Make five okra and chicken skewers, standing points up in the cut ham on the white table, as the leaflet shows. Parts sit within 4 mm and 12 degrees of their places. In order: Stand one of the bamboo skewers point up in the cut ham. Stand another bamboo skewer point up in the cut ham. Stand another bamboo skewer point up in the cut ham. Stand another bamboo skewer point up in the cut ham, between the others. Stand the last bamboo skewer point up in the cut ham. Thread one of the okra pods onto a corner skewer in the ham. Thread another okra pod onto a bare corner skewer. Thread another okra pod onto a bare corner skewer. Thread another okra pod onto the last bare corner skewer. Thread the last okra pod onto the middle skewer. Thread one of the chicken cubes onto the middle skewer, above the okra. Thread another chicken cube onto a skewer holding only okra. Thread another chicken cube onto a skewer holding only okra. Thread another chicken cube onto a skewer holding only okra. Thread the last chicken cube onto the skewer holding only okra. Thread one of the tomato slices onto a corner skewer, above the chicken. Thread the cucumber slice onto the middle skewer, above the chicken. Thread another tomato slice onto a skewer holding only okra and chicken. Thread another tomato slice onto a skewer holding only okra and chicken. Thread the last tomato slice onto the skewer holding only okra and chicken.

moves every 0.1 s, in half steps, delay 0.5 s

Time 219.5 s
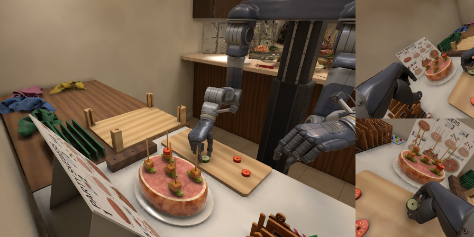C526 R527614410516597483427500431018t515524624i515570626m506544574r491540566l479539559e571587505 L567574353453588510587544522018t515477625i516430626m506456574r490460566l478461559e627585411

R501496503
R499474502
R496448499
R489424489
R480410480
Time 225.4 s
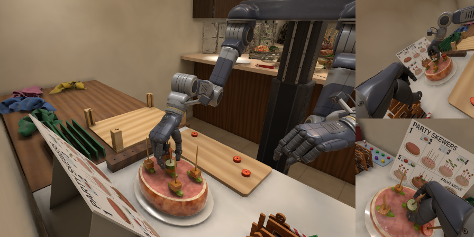C526 R496593374515598484427500431026t515518624i515576626m507544574r490540566l478539560e537572468 L567574353453588510587544522018t515477625i516430626m506456574r490460566l478461559e627585411

R543432529499500497500
R565472544
R580508554499500497500e530542539
R586530556497498497500
R584540555
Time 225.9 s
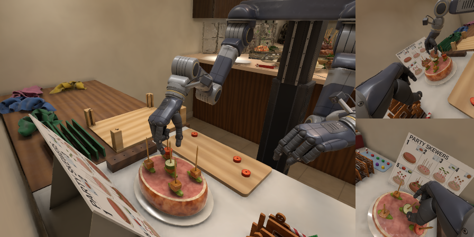C526 R497575375515597483427500431026t515518624i515576626m507544574r490540566l478539560e533566463 L567574353453588510587544522018t515477625i516430626m506456574r490460566l478461559e627585411

R583548553499500497500
R581552552499500497500
R579552551499500497500
R577554551499500497500
R575558550497500497500
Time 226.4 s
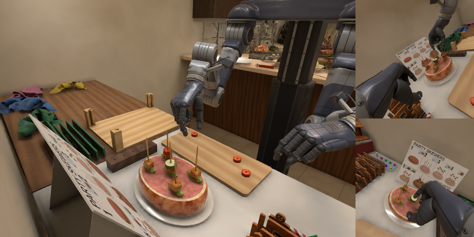C526 R516573387517597481428499431027t515518624i515576626m507544574r490540566l478539560e543577474 L567574353453588510587544522018t515477625i516430626m506456574r490460566l478461559e627585411

R574560547
R568562545499500497500
R560560540499500497500
R546548530499500497500
R531534520
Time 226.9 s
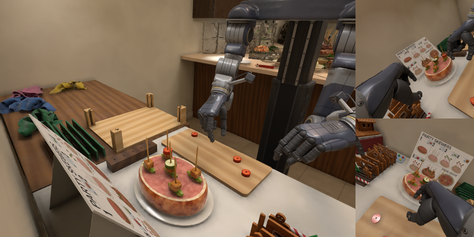C526 R539588401519596479427499431027t515518624i515576626m507544574r490540566l478539560e562587495 L567574353453588510587544522018t515477625i516430626m506456574r490460566l478461559e627585411

R515518510
R503506503
hold
hold
hold
